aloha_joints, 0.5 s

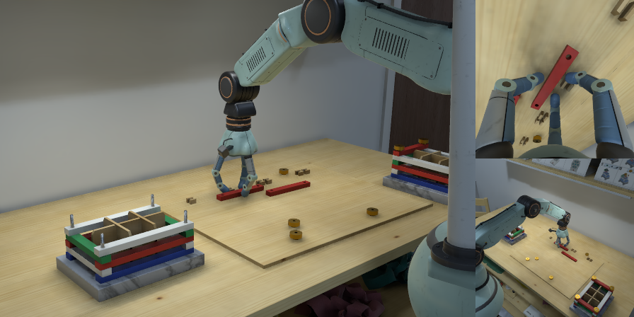R joints 5 64 57 1 53 -1, 648 -56 25, 0 0 -100, 100 -7 0, 40, tips 0 -28 147, 24 14 147, -23 14 146. Torso joints 308. Base. Camera -402 884 514, 71 -64 -28, -66 -75 1
[0.084, 1.120, 0.998, 0.012, 0.932, -0.024, 0.28, 0.000, -0.028, 0.147, 0.024, 0.014, 0.147, -0.023, 0.014, 0.146, 0.308, 0.000, 0.000, 0.000]

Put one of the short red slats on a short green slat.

[0.085, 1.124, 0.996, 0.012, 0.930, -0.025, 0.27, 0.000, -0.025, 0.147, 0.022, 0.013, 0.147, -0.022, 0.013, 0.146, 0.308, 0.000, 0.000, 0.000]
